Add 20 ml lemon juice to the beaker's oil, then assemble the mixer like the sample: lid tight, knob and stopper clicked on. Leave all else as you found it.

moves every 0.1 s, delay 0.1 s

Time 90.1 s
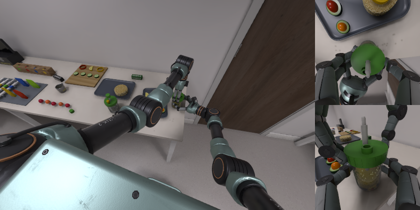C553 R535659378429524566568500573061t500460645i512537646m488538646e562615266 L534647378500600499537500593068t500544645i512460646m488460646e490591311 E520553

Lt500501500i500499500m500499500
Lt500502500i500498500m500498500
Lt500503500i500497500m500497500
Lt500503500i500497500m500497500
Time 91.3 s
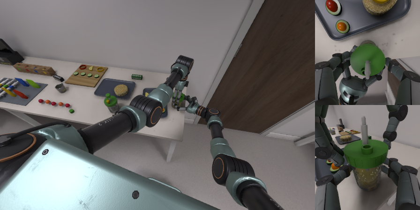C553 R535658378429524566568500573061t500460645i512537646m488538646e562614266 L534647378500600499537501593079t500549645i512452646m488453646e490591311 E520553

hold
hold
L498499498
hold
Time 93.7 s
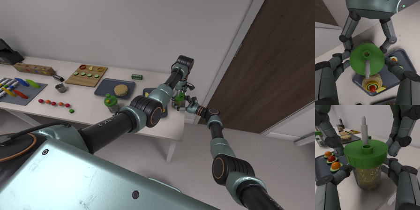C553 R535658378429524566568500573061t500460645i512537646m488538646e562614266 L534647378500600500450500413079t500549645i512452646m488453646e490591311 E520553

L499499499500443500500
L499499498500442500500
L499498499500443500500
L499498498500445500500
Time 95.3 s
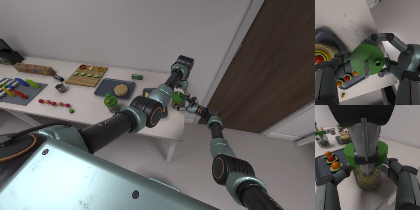C553 R535658378429524566568500573061t500460645i512537646m488538646e562615266 L534647378500600500576500435072t500546645i512457646m488457646e490591311 E520553

Lt500484499i500512499m500511499
Lt500470495i500523497m500521497
Lt500464492i500527495m500526495
Lt500466492i500527495m500526495
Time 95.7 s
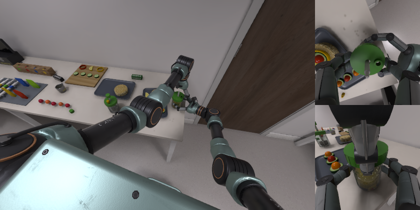C553 R535658378429524566568500573061t500460645i512537646m488538646e562615266 L534647378500600500576500435069t500544645i512458646m488458646e490591311 E520553

Lt500464490i500530494m500529494
hold
hold
L499499499500501500500
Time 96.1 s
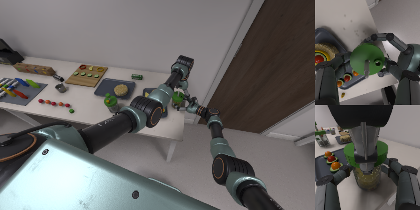C553 R535658378429524566568500573061t500460645i512537646m488538646e562614266 L534647378500600500576500435068t500543645i512458646m488458646e490591311 E520553

L499499499500507500500
L499500499500515500500
L499501499500526500500
L499502499500535500500
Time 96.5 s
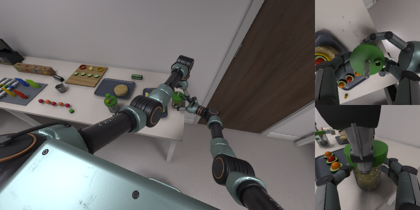C553 R535659378429524566568500573061t500460645i512537646m488538646e562614266 L534647378500600500566500425068t500543645i512458646m488458646e490591311 E520553

L499502499500540500500
L499501499500542500500
L499501499500543500500
L499501499500543500500
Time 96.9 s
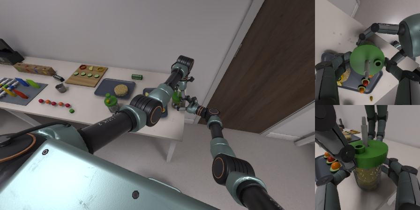C553 R535659378429524566568500573061t500460645i512537646m488538646e562614266 L534647379500600500525500403068t500543645i512458646m488459646e491590312 E520553

L499501499500542500500
L499501498500542500500
L499501498500542500500
L499501498500543500500
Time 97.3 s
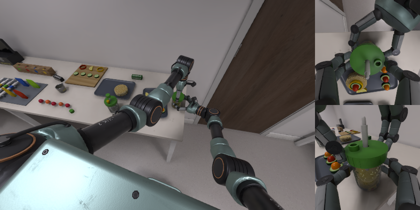C553 R535659378429524566568500573061t500460645i512537646m488538646e562614266 L534647379500600500460500409068t500543645i512458646m488459646e490591312 E520553

L499501499500542500500
L499501499500542500500
L499501499500541500500
L499502498500542500500
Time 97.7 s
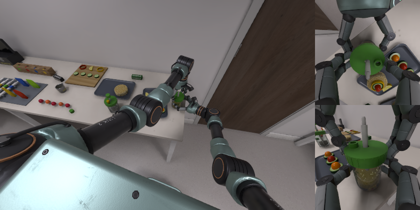C553 R535659378429524566568500573061t500460645i512537646m488538646e562614266 L534648379500600500416500446068t500543645i512458646m488459646e491590312 E520553

L499501498500542500500
L499501498500542500500
L499501498500541500500
L499502498500539500500
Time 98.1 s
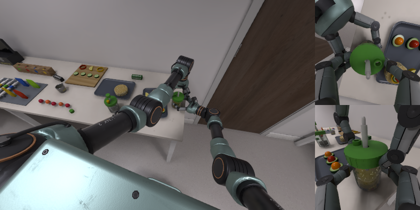C553 R535659378429524566568500573061t500460645i512537646m488538646e562614266 L534648379500600500400500502068t500543645i512458646m488459646e490591311 E520553

L499502498500532500500
L499501498499525500500
L499501498499520500500
L499501499500519500500
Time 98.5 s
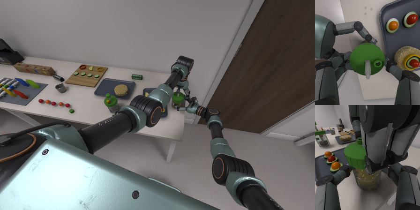C553 R535659378429524566568500573061t500460645i512537646m488538646e562615266 L534648379500600500409500542068t500543645i512458646m488459646e490590312 E520553

L499502498500519500500
L499502498500519500500
L499501498500519500500
L499501498500517500500
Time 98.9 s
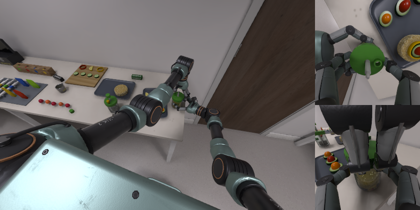C553 R535659378429524567569500573061t500460645i512537646m488538646e562615266 L534648379500600500421500561068t500543645i512458646m488458646e490590312 E520553

L499502498500513500500
R500499499500500500500 L499499499500500500500
hold
hold
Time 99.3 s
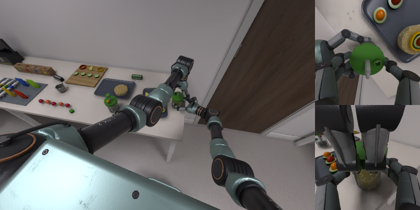C553 R535659378430524568570500572061t500460645i512537646m488538646e561615266 L534648379500600500430500571068t500543645i512458646m488458646e490590312 E520553

hold
hold
L499499498
R499498498 L499499498500502500500
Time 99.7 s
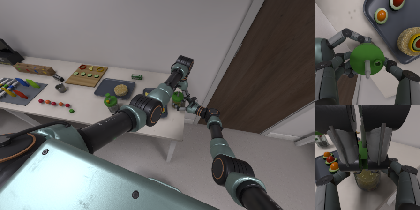C553 R535659378430524567569500572061t500460645i512537646m488538646e562615266 L534648379500600500428500570068t500543645i512458646m488458646e490590312 E520553

Rm500472494 L499499498500507500500
L499499498500512500500
L499499498500514500500
L499499498500513500500
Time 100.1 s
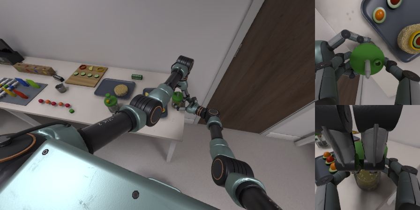C553 R535659378430524568570500572060t500459645i512537646m488537646e561615265 L534648379500600500434500575068t500543645i512458646m488459646e490590312 E520553

L499499498500509500500
hold
hold
hold
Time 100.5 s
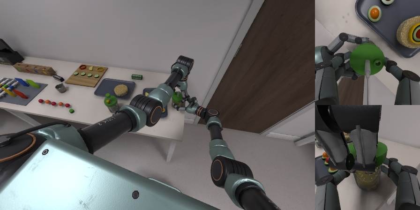C553 R535659378431524568570500571060t500459645i512537646m488537646e561616265 L534648379500600500442500581068t500543645i512458646m488459646e490590312 E520553

L499499498500506500500
L499499498500510500500
L499499498500509500500
Rt500536489i500473494m500474495
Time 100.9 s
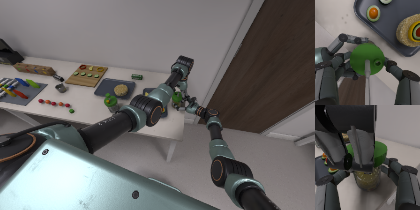C553 R535659378431524569571500571060t500459645i512536645m488537646e561616264 L534648379500600500447500585068t500543645i512458646m488459646e490591312 E520553

hold
hold
Rt500527494i500481497m500482498 L499499499500498500500t500475495i500522497m500521497
Rt500508499i500494500m500495500 L499499499500494500500t500493500i500507500m500506500
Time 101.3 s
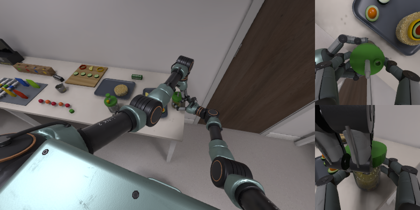C553 R535659378432524569571500570060t500459645i512536645m488536645e560616264 L534648379500600500447500585068t500543645i512458646m488459646e490590312 E520553

Rt500499500i500501500m500501500 L499499499500493500500t500501500i500499500m500499500
Rt500497500i500501500m500501500 L500499498500494500500t500502500i500498500m500498500
Rt500497500i500502500m500502500 L500499499500496500500t500503500i500497500m500497500
Rt500496500i500504500m500504500 Lt500504500i500496500m500496500
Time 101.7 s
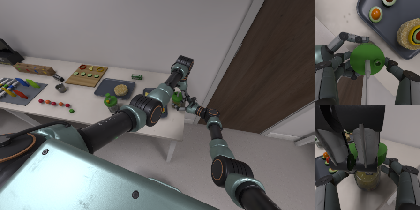C553 R535659378430524567569500572066t500456645i512539646m488539646e561615265 L534648379500600500438500578073t500546645i512456646m488456646e491590312 E520553

Rt500494500i500508500m500508500 Lt500505500i500494500m500495500
Rt500497500m500506500 Lt500503500i500497500
Rt500499500
Rt500501500
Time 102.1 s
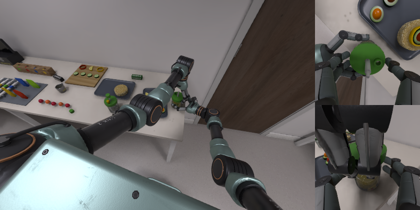C553 R535658378430524567569500572077t500451645i512545646m488545646e561615265 L534648379500600500438500578082t500550645i512451646m488452646e490590312 E520553

Ri500500501
Rt500501500
hold
hold
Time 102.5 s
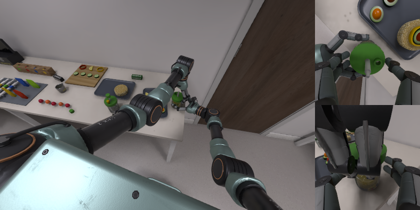C553 R535658378430524567569500572077t500452645i512546647m488546646e561615266 L534648379500600500438500578082t500550645i512451647m488452646e490590312 E520553

hold
hold
hold
hold
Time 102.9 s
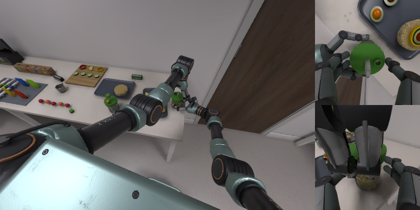C553 R535658378430524567569500572076t500452645i512546647m488546646e562615266 L534648379500600500438500578082t500550645i512451647m488452646e490590312 E520553

hold
hold
hold
hold
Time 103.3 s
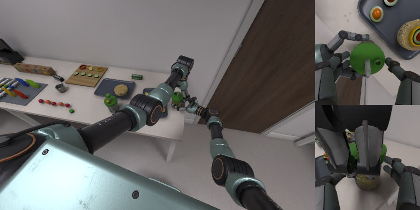C553 R535658378430524567569500572076t500452645i512546647m488546646e561615266 L534648379500600500438500578082t500550645i512451647m488452646e490590312 E520553

Rt500499501i500502500m500502501
Rt500491502i500509501m500510502
Rt500481502i500519501m500518502
Rt500477500i500523500m500520501
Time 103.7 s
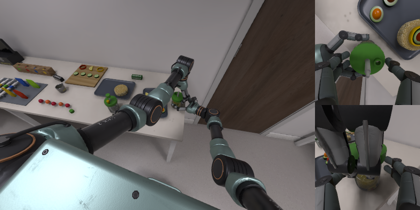C553 R535658378430524567569500572087t500447647i512551648m488552648e561615266 L534648379500600500438500578082t500550645i512451647m488452646e490590312 E520553

Rt500481498m500519498
Ri500512498m500512498
Rt500495499
Rt500498499
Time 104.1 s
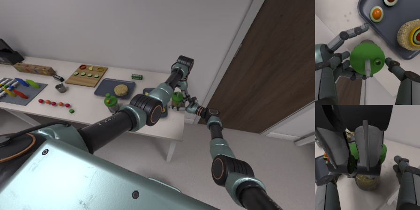C553 R535658378430524567569500572126t500426646i512571647m488572647e561615266 L534648379500600500438500578082t500550645i512451647m488452646e490590312 E520553

Ri500501500
R501498497t500506500i500494500m500494500 L499497498
R505495494t500512500i500488500m500487500 L499492498
R510492489t500512500i500488500m500488500 L499486498
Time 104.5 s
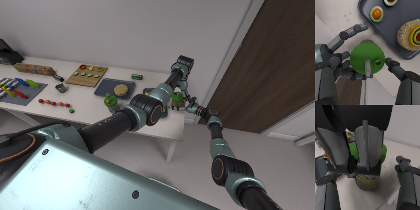C553 R535658378430524567569500572126t500426645i512573647m488573647e561615265 L534648379500600500438500578082t500550645i512451647m488452646e490590312 E520553

R515489485t500510500i500489500m500489500 L499480498
R516488483t500507500i500489500m500489500 L499478498
R513490485t500506500i500489500m500488500 L499481498
R509493489t500505500i500489500m500489500 L499487499
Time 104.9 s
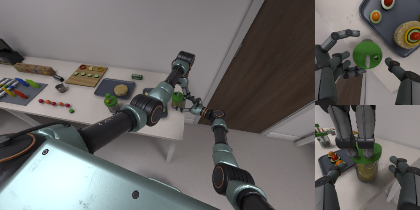C553 R541654372430524567569500572098t500441646i512556647m488555647e562621257 L534640379500600500438500578082t500550645i512451647m488452646e491590312 E520553

Rt500506499i500489498m500488497
Rt500507500i500489494m500488493 L499497499
Rt500508500i500488489m500487488 L499499499
Rt500509499i500487486m500488487
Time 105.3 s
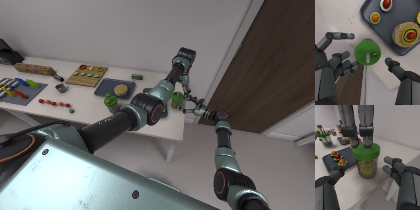C553 R543654370430524567569500572075t500448646i512541643m488540642e563621256 L534638379500600500438500578082t500550645i512451647m488452646e491589312 E520553

Rt500509495i500489489m500490490
Rt500509492i500490494m500490495
Rt500510488i500490498m500491498
Rt500512488i500494500m500494500
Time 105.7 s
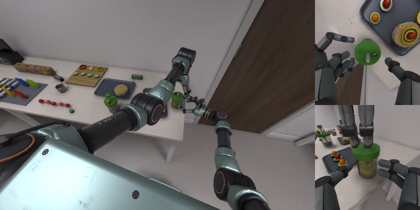C553 R543653370430524567569500572053t500458642i512529631m488528631e563621256 L534638379500600500438500578082t500550645i512451647m488452646e491589312 E520553

R499499500t500510492i500495500m500495500
Rt500508496i500495500m500496500
Rt500506499i500496500
Rt500505500
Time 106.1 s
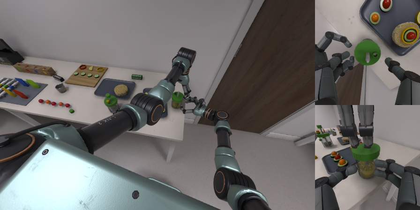C553 R543654371430524567569500572032t500472630i512521631m488521631e563621256 L534638379500600500438500578082t500550645i512451647m488452646e491589312 E520553

Rt500505500i500500499
Rt500504499i500499499m500499499 Li500499500m500499500
Rm500499499 Lt500506502i500494501m500494501
Ri500498500m500498500 Lt500511503i500485502m500485502
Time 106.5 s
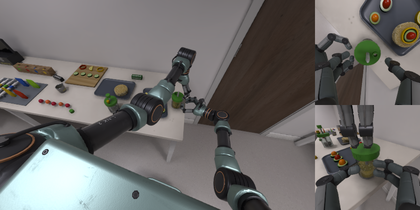C553 R543654371430524567569500572025t500477629i512519630m488519630e563621256 L534638379500600500438500578082t500550645i512451647m488451646e491589312 E520553

Rm500498500 Lt500520502i500480501m500479501
Rt500501500 Lt500519499i500482499m500485500
Rt500502500 Lt500512498i500489498m500488498
Lt500506498
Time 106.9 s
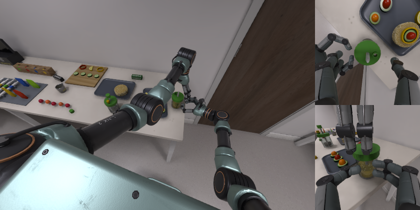C553 R543654371430524567569500572022t500478629i512517630m488517630e563621256 L534638379500600500438500578124t500571647i512430647m488431648e491589312 E520553

Lt500503499m500496499
Rt500501500
Ri500502500m500502500 Li500499500
hold
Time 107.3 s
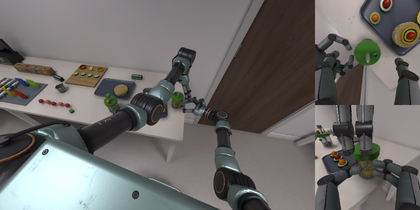C553 R543654371430524567569500572020t500480629i512517630m488517630e563621256 L534638379500600500438500578126t500575645i512427646m488426647e491589312 E520553

hold
hold
hold
hold
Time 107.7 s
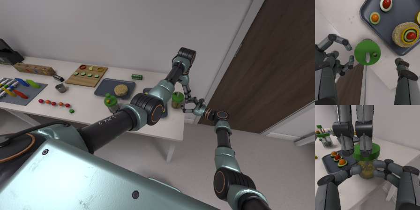C553 R543654371430524567569500572022t500480629i512519630m488519630e563621256 L534638379500600500438500578126t500575645i512426646m488426647e491589312 E520553

hold
hold
hold
hold
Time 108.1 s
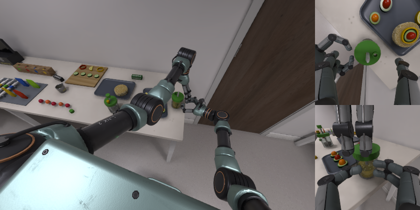C553 R543654371430524567569500572022t500480629i512519630m488519630e563621256 L534638379500600500438500578126t500575645i512426646m488426647e491589312 E520553

hold
hold
hold
hold
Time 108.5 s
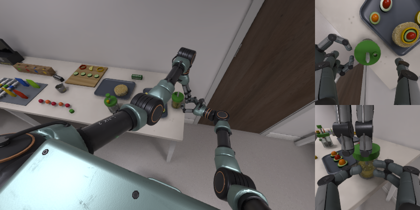C553 R543654371430524567569500572022t500480629i512519630m488519630e563621256 L534638379500600500438500578126t500575645i512426646m488426647e491589312 E520553

hold
hold
hold
hold
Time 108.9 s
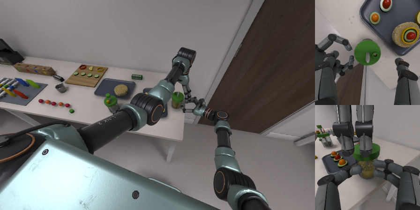C553 R543654371430524567569500572022t500480629i512519630m488519630e563621256 L534638379500600500438500578126t500575645i512426646m488426647e491589312 E520553

hold
hold
hold
L498490503503500499500t500493500i500507500m500507500
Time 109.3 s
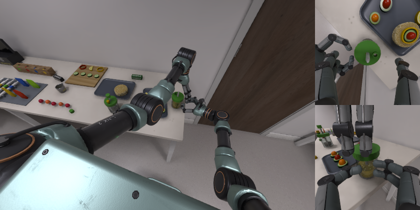C553 R543654371430524567569500572022t500480629i512519630m488519630e563621256 L534638379500600500438500578126t500575645i512426646m488426647e491589312 E520553

L495479508507500498500t500488500i500512500m500512500
L488467515510499496500t500489500i500512500m500512500
L479462521512498494500t500490500i500511500m500511500
L464468526511495493500t500493500i500511500m500511500
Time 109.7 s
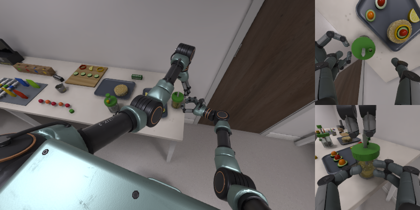C553 R543654371430524567569500572022t500480629i512519630m488519630e563621256 L531628384504599510437495578109t500564646i512438647m488438647e489592312 E520553

L450480527509493493500t500494500i500511500m500511500
L440493524505491493500t500495500i500511500m500511500
L438502518503491493500t500494500i500511498m500511498
L436508514501490493500t500493499i500512493m500511493
